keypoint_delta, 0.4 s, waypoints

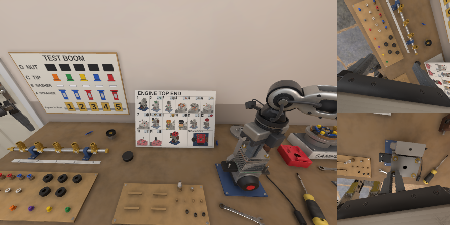R 269 342 275, 0 100 1, 95 0 31, 9. L -415 227 220, -15 96 25, 63 -10 77, 110. Base. Camera 539, 0 55 83, 100 0 0

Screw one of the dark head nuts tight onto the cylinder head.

R500500499511500519488500477 L500500499 B499500500
